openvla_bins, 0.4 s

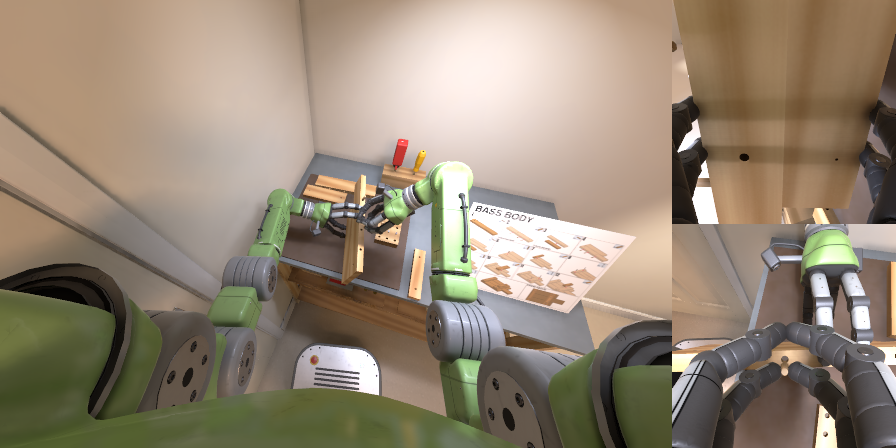R 86 -8 666, -66 35 67, 11 -83 55, 0, tips 18 -4 146, 18 9 146, -18 10 147, -18 -10 147. L 60 -3 789, 94 27 21, -32 49 81, 120, tips 19 69 147, 18 -68 147, -18 -67 146, -18 68 146. Base. Camera 794, 0 -55 -84

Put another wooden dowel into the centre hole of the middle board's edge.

124 129 130 128 128 128 0 128 127 129 128 128 128 128 128 128 128 128 128 128 128 128 128 128 128 212 128 128 128 128 129 127 128 128 127 128 128 127 128 128 128
